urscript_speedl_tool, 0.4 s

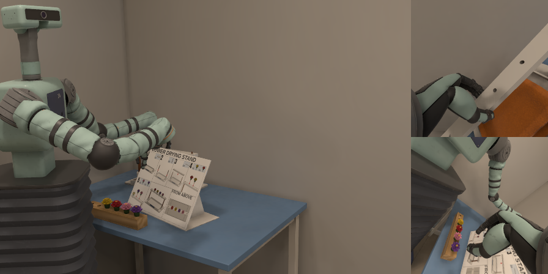R -252 440 1589, -19 96 19, -54 -26 80, 15, tips 13 20 104, 13 59 105, 6 36 62. L -227 551 2257, -2 100 1, -56 -1 -83, 32, tips 13 -13 105, 20 -57 105, 6 -57 105. Base. Camera 746, -1 21 98, 100 2 0

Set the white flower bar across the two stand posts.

speedl(in_tool([0.000, 0.000, 0.000, 0.00, 0.00, 0.00]), a=5) # right
rq_move(207) # right
set_thumb([0.000, 0.000, 0.000]) # right
set_index([0.000, 0.000, 0.000]) # right
set_middle([0.000, 0.000, 0.000]) # right
speedl(in_tool([0.000, 0.000, 0.003, 0.00, 0.00, 0.00]), a=5) # left
rq_move(141) # left
set_thumb([-0.004, 0.032, 0.003]) # left
set_index([0.002, -0.018, 0.003]) # left
set_middle([0.001, -0.017, 0.003]) # left
set_base([0.000, 0.000, 0.000])
